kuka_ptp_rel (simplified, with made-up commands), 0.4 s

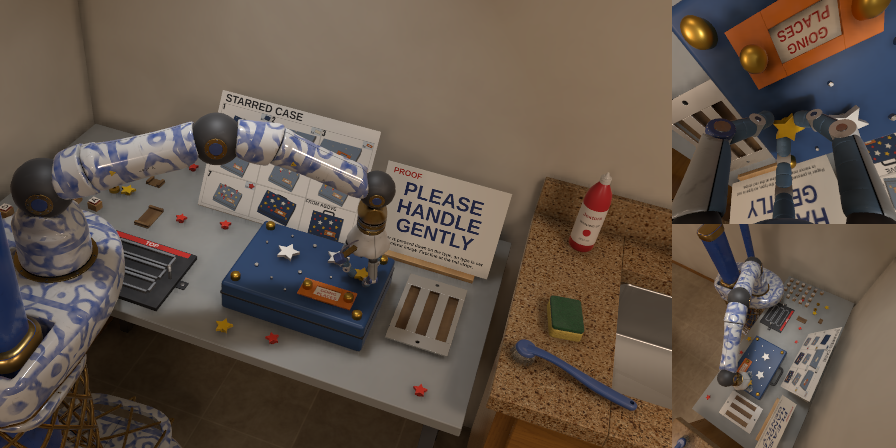R joints 66 65 -10 49 16 66 -108, 301 -587 101, 9 2 -100, 85 52 9, 27, tips 0 -22 147, 18 10 147, -19 11 146. Torso joints 582. Base. Camera -899 -744 1215, 76 15 -63, 26 -96 9

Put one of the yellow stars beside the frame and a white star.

GRIP(35.4)
SET_thumb({thumb_x 0.0, thumb_y -4.0, thumb_z 0.2})
SET_index({index_x 4.8, index_y 1.9, index_z 0.2})
SET_middle({middle_x -2.9, middle_y 2.3, middle_z 0.2})
